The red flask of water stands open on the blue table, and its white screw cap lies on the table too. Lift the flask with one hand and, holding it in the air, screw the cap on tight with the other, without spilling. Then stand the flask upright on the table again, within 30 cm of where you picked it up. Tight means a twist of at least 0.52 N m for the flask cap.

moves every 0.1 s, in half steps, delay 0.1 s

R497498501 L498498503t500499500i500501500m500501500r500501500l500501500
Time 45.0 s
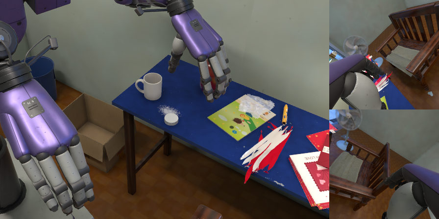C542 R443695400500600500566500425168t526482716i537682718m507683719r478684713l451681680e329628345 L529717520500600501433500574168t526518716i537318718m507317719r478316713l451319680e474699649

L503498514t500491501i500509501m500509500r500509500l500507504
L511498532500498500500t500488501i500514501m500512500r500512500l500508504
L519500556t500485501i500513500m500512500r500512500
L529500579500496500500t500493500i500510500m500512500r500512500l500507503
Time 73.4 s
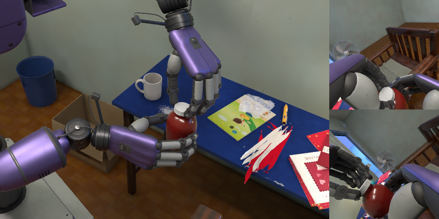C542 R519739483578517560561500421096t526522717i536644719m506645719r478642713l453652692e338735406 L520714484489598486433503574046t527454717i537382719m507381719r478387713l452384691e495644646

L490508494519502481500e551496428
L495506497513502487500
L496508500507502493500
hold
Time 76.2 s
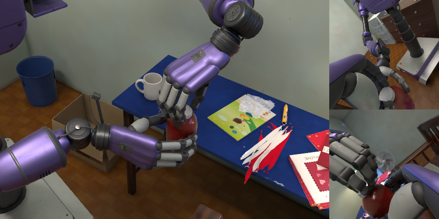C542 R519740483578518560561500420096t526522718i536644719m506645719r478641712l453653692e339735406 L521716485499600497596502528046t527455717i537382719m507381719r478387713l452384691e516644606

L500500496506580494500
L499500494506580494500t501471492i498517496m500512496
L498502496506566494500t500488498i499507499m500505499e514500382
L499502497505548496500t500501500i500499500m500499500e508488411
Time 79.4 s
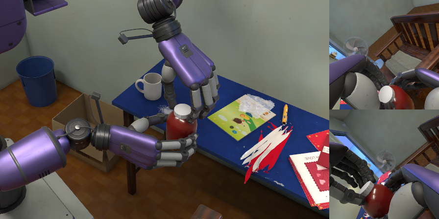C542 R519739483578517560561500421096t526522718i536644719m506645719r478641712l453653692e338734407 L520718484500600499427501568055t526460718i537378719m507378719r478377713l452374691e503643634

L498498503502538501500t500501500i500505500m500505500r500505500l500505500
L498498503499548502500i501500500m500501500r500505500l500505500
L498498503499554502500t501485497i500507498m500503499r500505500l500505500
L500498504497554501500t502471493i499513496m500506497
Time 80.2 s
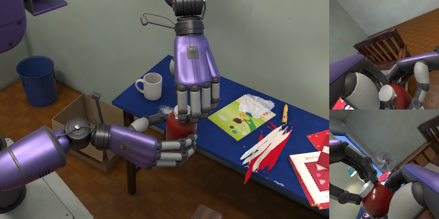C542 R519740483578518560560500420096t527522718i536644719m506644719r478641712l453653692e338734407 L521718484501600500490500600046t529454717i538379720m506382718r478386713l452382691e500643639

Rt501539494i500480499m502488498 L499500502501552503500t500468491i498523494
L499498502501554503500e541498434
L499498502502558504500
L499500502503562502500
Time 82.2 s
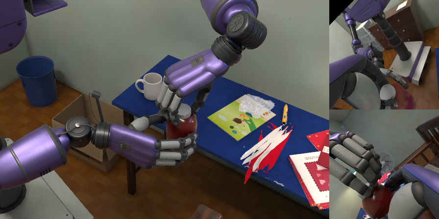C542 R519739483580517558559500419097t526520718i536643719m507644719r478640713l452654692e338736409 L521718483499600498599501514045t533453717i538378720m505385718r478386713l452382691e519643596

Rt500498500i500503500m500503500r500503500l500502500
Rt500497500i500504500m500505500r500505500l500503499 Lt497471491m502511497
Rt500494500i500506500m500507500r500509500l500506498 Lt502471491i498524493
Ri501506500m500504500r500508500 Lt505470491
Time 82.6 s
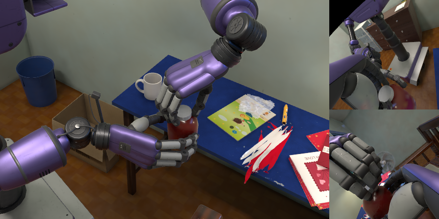C542 R519739483579517559560500420105t526517718i535647719m507647719r478644713l453655691e338735407 L521719484500600500599500512046t518453716i538381720m507381720r478386713l452382691e519643595

Rt500497500
Rt500494500i501507500m500506500r500508500l499506498 Lt508469492i498522494
Rt500487500i500514500m500514500r500515500l499512495
Rt500487500i500511500m500513500l499510496
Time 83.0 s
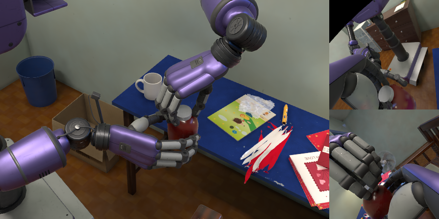C542 R519739483578517560561500421120t526509718i537656719m507654719r478655713l452663689e338734406 L521719484500600500599500511046t520454717i538381720m507381719r478386713l452382691e519643595

Rl500504498
Rl500498501 Lt507469491i497522493
hold
Rl500498501 Lt508468491
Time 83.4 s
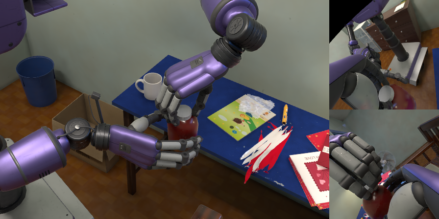C542 R519739483578517560561500421140t526498718i536664719m507665719r478665713l451669686e338734406 L521719484500600500599500511046t521454717i538381720m507382719r478386713l452382691e519643595

Rt500501500
R496498500 L501494506
R487496494 L507494516
R480494487 L514494530
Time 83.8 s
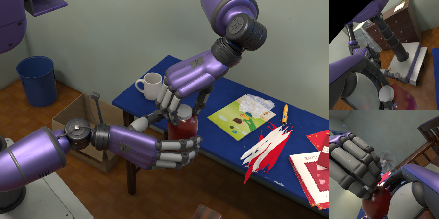C542 R518739483578518560561500421139t526499718i536664719m507665719r478665713l452667687e338734406 L522719485500600500599500511046t523454717i538381720m507382719r478386713l452382691e519643595

R472490480e481496470 L521494546e500498500
R462488474e476496459 L526494561
R453486466e463500454 L529496574t507468491
R448488463e448518466 L529498586
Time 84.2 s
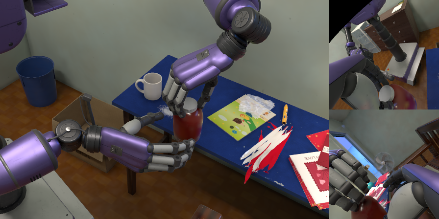C542 R511738478579518559560500420139t526499718i536664719m507665719r478665713l452667687e333735400 L527719495500600499599500511046t524454717i538381720m507382719r478386713l452382691e517642602

R447486460e442522472 L526498591
R449486464e448514466 L522500594
R456486468e458504465 L519502591
R465490474e468498468 L516506592
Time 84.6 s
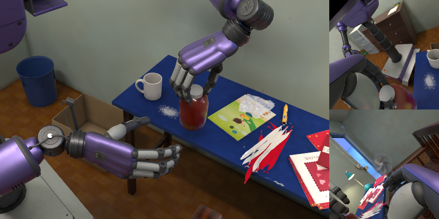C542 R500735469578519559560500420139t526499718i536664719m507665719r478665713l452667687e322738393 L533720515500600498599500511046t526454717i538380720m507383719r478386713l452382691e512643616

R474492482e477498476 L515508594
R483494490e486498484 L513510593
R490496496 L512514592
R497496501 L512518592
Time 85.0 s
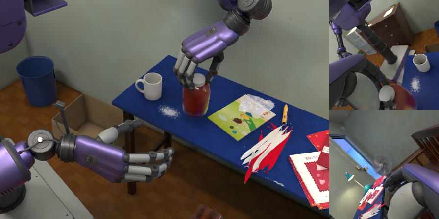C542 R495734465578518560561500420139t526499718i536664719m507665719r478665713l452667687e316738388 L537724535500600498599500511046t526454717i538380720m507383719r478386713l452382691e506644630

L510522591
L508526587
L505530576
L503532563
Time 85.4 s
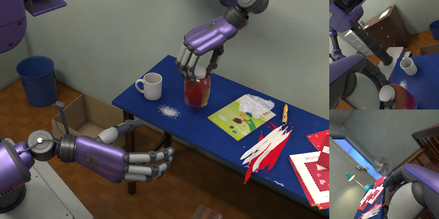C542 R495734465578518560561500421139t526499718i536664719m507665719r478665713l452667687e316738388 L539730554500600498599500511046t526454717i538380720m507383719r478386713l452382691e498644641

L504534551
L504532540
L501530529
L500524519
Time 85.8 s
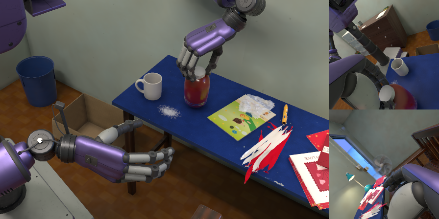C542 R495734465578518560561500421139t526499718i536664719m507665719r478665713l452667687e316739388 L540738564500600499599500512046t527455717i538380720m507383719r478386713l452382691e495645646

L498518511
L499508506
L498506503
hold
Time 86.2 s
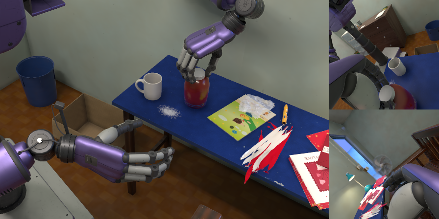C542 R495734465578517560561500421139t526499718i536664719m507665719r478665713l452667687e316738388 L540742566500600499599500511046t527455717i538381719m507383719r478386713l452382691e494645646

hold
hold
hold
R498496503
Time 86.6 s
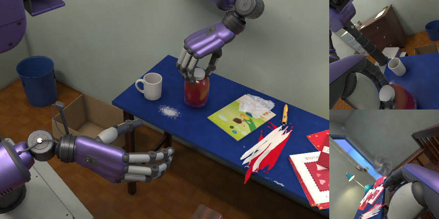C542 R495734465578517560561500421139t526499718i536664719m507665719r478665713l452667687e316739388 L540742566500600499599501511046t527455717i538381719m507383719r478386713l452382691e494645646

hold
hold
hold
L504504509497500501500
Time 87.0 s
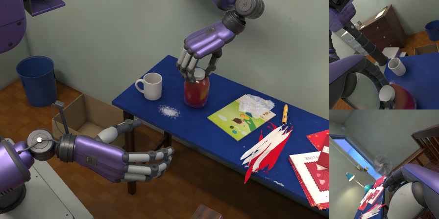C542 R495734465578517560561500421139t526499718i536664719m507665719r478665713l452667687e316739388 L540742566500600499599501511046t527455717i538381719m507383719r478386713l452382691e494645646

L507504516493500503500
L507504519491498504500
L506502518492500502500
L503502511497500501500
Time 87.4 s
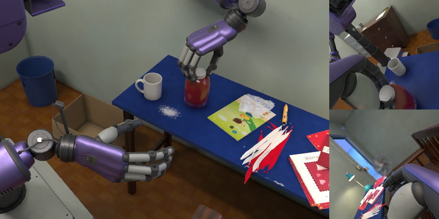C542 R495734465578518560561500421139t526499718i536664719m507665719r478665713l452667687e316739388 L542742568497600493599504512046t527455717i538380720m507383719r478386713l452382691e493645648

Lt502475494i498518495m501506498
L500500500t500492498i499506498m500502499
Lt500501500i500499500m500499500r500499500l500499500
Lt500503500i500499500m500498500r500497500l500497500
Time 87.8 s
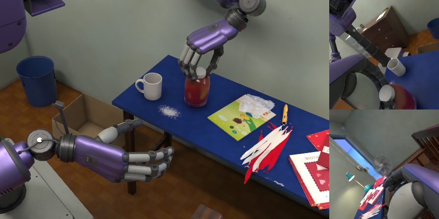C542 R495734465578517560561500421139t526499718i536664719m507665719r478665713l452667687e316739388 L542742569496600493599505511048t527455717i538379720m507382719r478386713l452382691e493645648

L500500500500500500500t500504500i500498500m500497500r500496500l500496500
Lt500505500i500497500m500496500r500495500l500495500
Lt500505500i499496499m501492500r500490500l500490500
Li499496499
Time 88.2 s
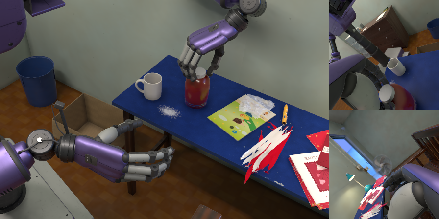C542 R495734465578518560561500421139t526499718i536664719m507665719r478665713l452667687e316739388 L542743569496600493599505511057t527460717i538375720m506378719r478380713l452377691e493645648

Li499499500m500497500
L497498501i500501500
Lt500506500i500497500m500496500r500494500l500494500
Lt500514500i500488500m500487500r500486500l500488500
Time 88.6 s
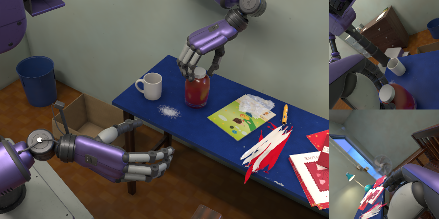C542 R495734465578517560561500421139t526499718i536664719m507665719r478665713l452667687e316739388 L542743569496600493599505511062t527462717i537373719m507373719r478373713l452370691e493645648

Lt500518500i500483500m500482500r500482500l500483500
Lm500487500
Ll500493500
Ll500498500
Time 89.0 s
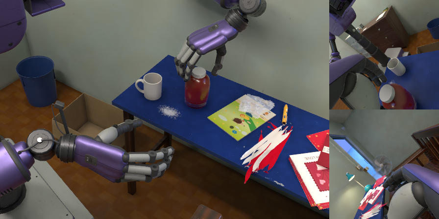C542 R495734465578517560561500421139t526499718i536664719m507665719r478665713l452667687e316739388 L542743569496600493599505511098t527480717i537356719m507355719r478354713l452352691e493645648

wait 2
L499496502
L499488502
L497476501
L496462500
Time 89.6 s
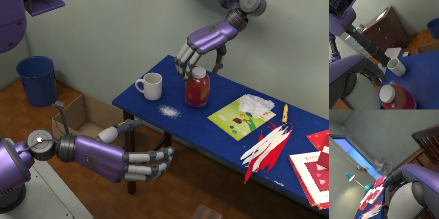C542 R495734465578517560561500421139t526499718i536664719m507665719r478665713l452667687e316739388 L542742569496600493599505511100t527481717i537355719m507355719r478354713l452350691e493645648

L495450497
L494440491
L492432486
L488432474
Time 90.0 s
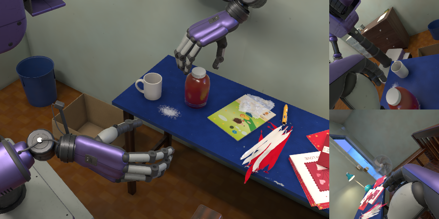C542 R495734465578517560561500421139t526499718i536664719m507665719r478665713l452667687e316739388 L541732568497600493599504511100t527481717i537355719m507355719r478354713l452350691e492644649

L484438464
L483456463
L486474470
R499498502 L491490485
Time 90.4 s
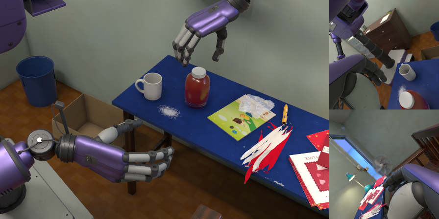C542 R495734465578517560561500421139t526499718i536664719m507665719r478665713l452667687e316739388 L539719561497600493599504511100t527481717i537355719m507355719r478354713l452350691e493643648

L496496495
hold
hold
hold
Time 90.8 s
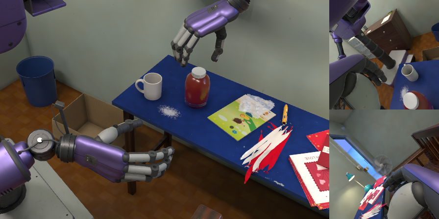C542 R495734465578517560561500421139t526499718i536664719m507665719r478665713l452667687e316739388 L538717559496600493599504511100t527481717i537355719m507355719r478354713l452350691e494643647

hold
hold
hold
L499498502
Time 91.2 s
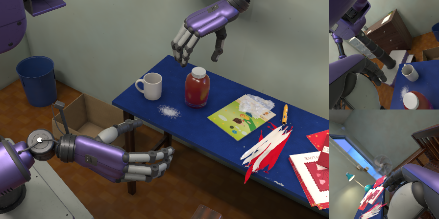C542 R495734465578517560561500421139t526499718i536664719m507665719r478665713l452667687e316739388 L538718559496600493599505511100t527481717i537355719m507355719r478354713l452350691e494643647

hold
hold
hold
hold
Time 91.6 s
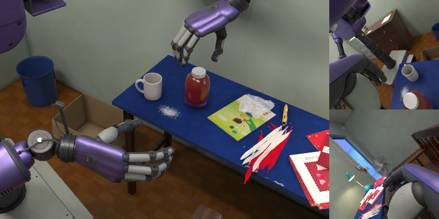C542 R495734465578517560561500421139t526499718i536664719m507665719r478665713l452667687e316739388 L538718559496600493599505511100t527481717i537355719m507355719r478354713l452350691e494643647

done
